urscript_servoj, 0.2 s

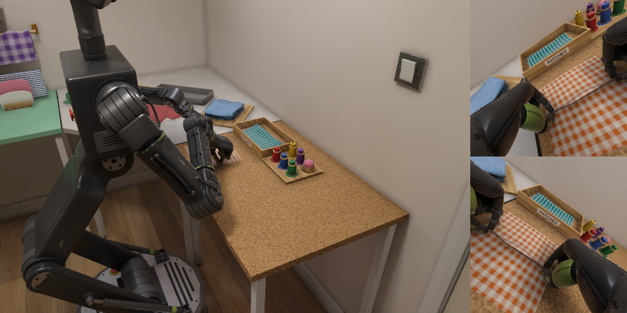R joints 29 18 -64 119 4 -92 68, 377 17 14, -2 14 -99, 100 7 -1, 0, tips 17 42 122, 17 55 124, 7 45 63, -10 43 56, -22 42 51. L joints 17 52 -44 130 22 -72 61, 383 179 13, -3 -14 -99, -100 3 2, 0, tips 16 -39 123, 17 -53 124, 6 -45 63, -10 -43 56, -22 -42 51. Torso joints 398. Base. Camera -61 -1046 731, 36 77 -52, 90 -44 -1
servoj([0.5049, 0.3069, -1.1178, 2.0696, 0.0779, -1.6002, 1.1783]) # right
rq_move(255) # right
set_thumb([0.017, 0.042, 0.122]) # right
set_index([0.017, 0.055, 0.124]) # right
set_middle([0.007, 0.045, 0.063]) # right
set_ring([-0.010, 0.043, 0.056]) # right
set_little([-0.022, 0.042, 0.051]) # right
servoj([0.2912, 0.9081, -0.7697, 2.2612, 0.3904, -1.2487, 1.0625]) # left
rq_move(255) # left
set_thumb([0.016, -0.039, 0.123]) # left
set_index([0.017, -0.053, 0.124]) # left
set_middle([0.006, -0.045, 0.063]) # left
set_ring([-0.010, -0.043, 0.056]) # left
set_little([-0.022, -0.042, 0.051]) # left
set_torso([0.398])
set_base([0.000, 0.000, 0.0000])

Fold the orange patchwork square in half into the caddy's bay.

servoj([0.5089, 0.3038, -1.1126, 2.0780, 0.0870, -1.6173, 1.1739]) # right
set_thumb([0.018, 0.063, 0.112]) # right
set_index([0.020, 0.032, 0.113]) # right
servoj([0.3008, 0.9094, -0.7638, 2.2757, 0.4005, -1.2678, 1.0636]) # left
set_thumb([0.018, -0.061, 0.113]) # left
set_index([0.021, -0.032, 0.112]) # left
set_middle([0.006, -0.044, 0.063]) # left
set_base([0.000, 0.000, -0.0002])
